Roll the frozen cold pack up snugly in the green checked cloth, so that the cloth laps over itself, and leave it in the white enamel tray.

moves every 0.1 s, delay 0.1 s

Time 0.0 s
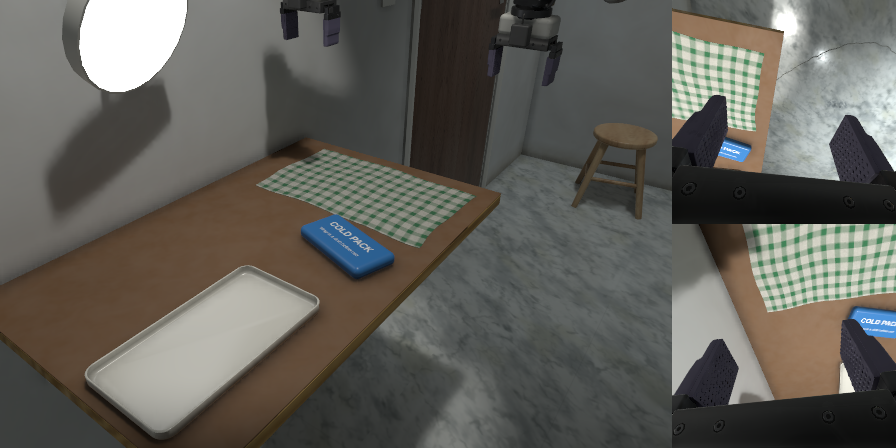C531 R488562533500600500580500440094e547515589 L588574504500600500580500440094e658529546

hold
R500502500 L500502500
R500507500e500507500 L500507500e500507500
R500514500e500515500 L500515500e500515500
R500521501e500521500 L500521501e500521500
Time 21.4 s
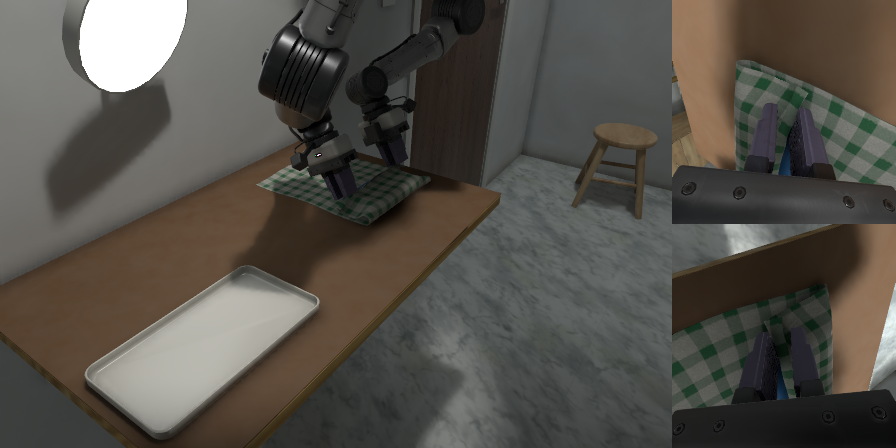C531 R536628528540587470569450448016e574559593 L506628489540587470431550552016e490550431

R495493504 L495493503
R489486508 L489486508
R479482515501500502500 L479482516502500502500e485493507
R470484522504500505500 L471483523504500505500
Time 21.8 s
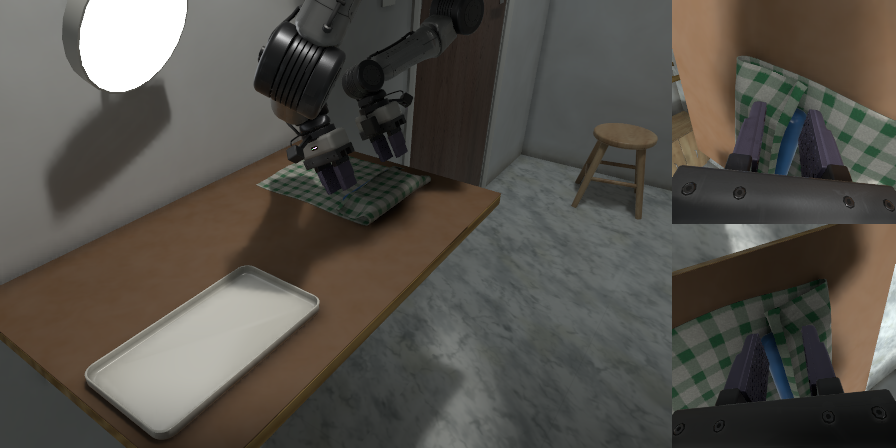C531 R533624530540587470569450448033e573558594 L503624491539587470430549552033e489550431

R463493528507500509500 L463492528507500508500
R459502531509500512500 L459503531509500511500
R457507533510500513500 L457508532510500513500
R456508533510500513500 L457508533510500514500
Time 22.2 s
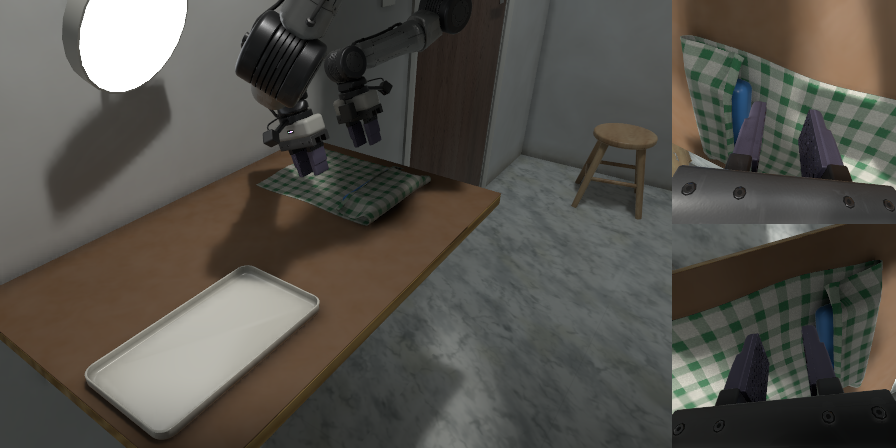C531 R517622542527594479575466443033e567558600 L487622503527594480425534557033e482547436

R456508533510500513500 L456507532510500514500
R458508532510500514500 L458507532510500514500
R463509529509500513500 L462509529510500513500
R469511523508500511500 L469511524508500511500
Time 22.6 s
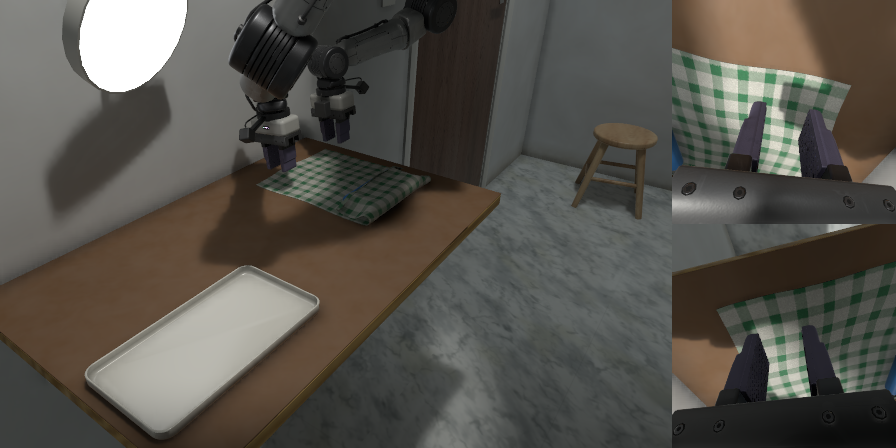C531 R497626558506600495579492440033e558558606 L467626519506600496421507560033e478547447

R479517515505500507500 L480517514505500507500
R490522507 L490523506
R498523502 L498524501
R500519500 L500520501
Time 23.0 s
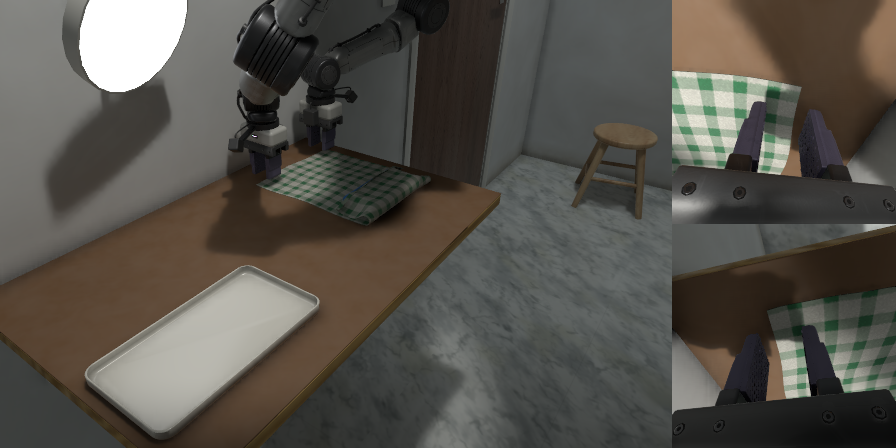C531 R491633562500600500580500440033e555559606 L462633523500600500420500560033e479548452

R500511500 L500511500
hold
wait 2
R501501499500500500491 L501501499500500500492
R503501498 L503501498
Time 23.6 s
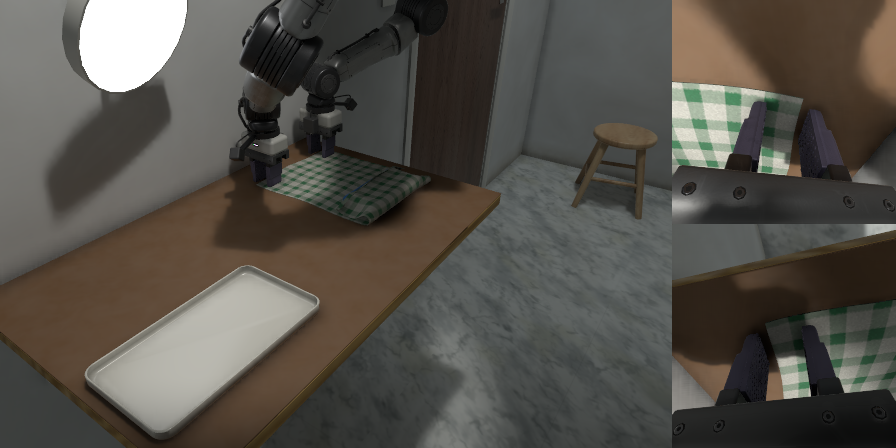C531 R491637562500600500580500440033e554559604 L462637523500600500420500560033e481549455

R504501497500500500483 L504501497500500500484
R505501496 L505501496
R504501497500500500490 L505501496500500500472
R504502498500500501492 L504501497
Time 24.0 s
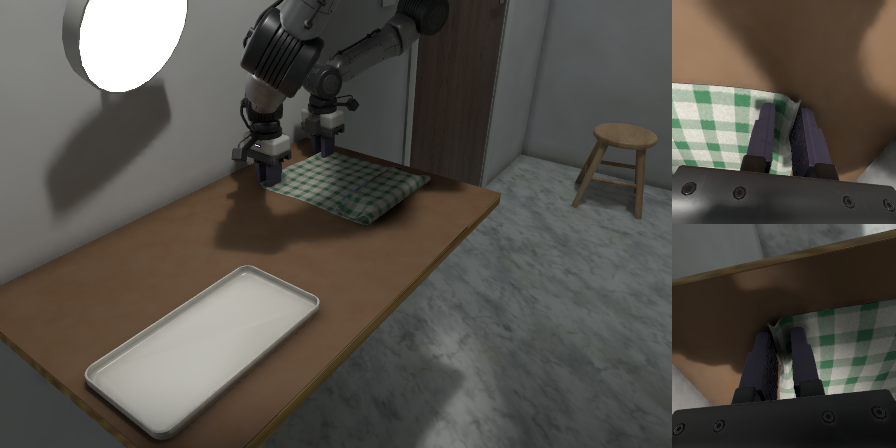C531 R493637561501600500580499440013e554559604 L463637522500600500420500561014e481549454

R504501498500500501494 L504501497
R504502498500500500500 L504502497
R504502498
L503502497
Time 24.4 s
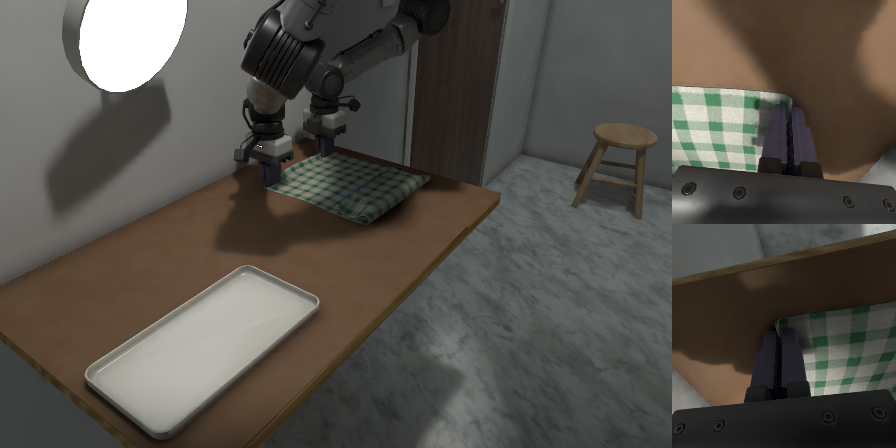C531 R493637560500600500580500440003e555559604 L464637521499600500420499561003e482550452

hold
hold
hold
R505492497 L504492497
R507480495 L506481495
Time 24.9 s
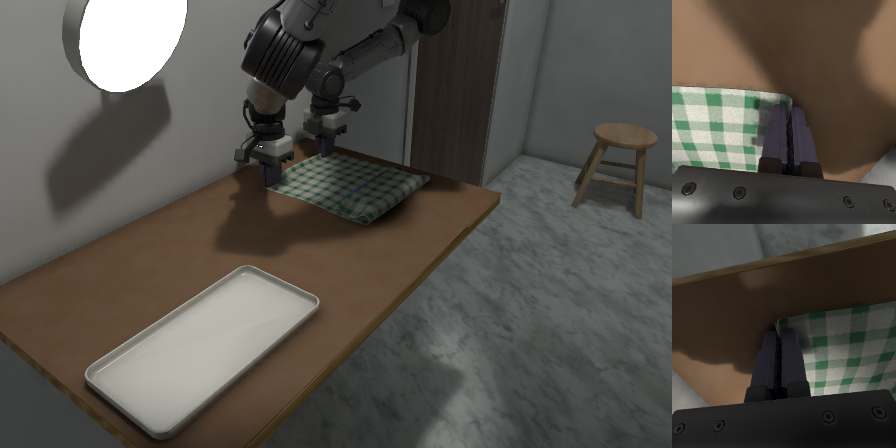C531 R494637560500600500580500440003e556559604 L464637521499600500421499561003e482550452

R509467492 L508467493
R510459491 L510459491
R516457487501501501500 L516457487501500500500
R524459483502501502500 L523460483502500501500
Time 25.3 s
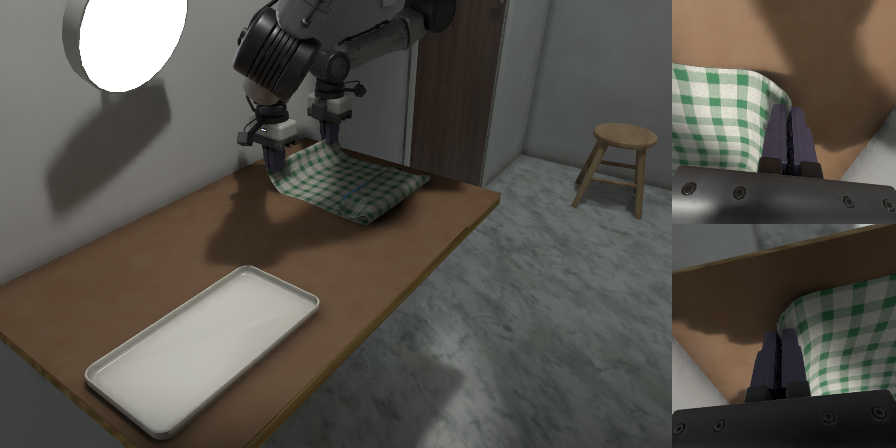C531 R497624557500600500580500440003e560558606 L468624518499600500420499561003e480547443

R529463478503500503500 L529463479503500503500
R531467476504500504500 L532467477503500504500
R533470475504500505500 L533470475503500504500
R535472474503500505500 L535473474503500504500
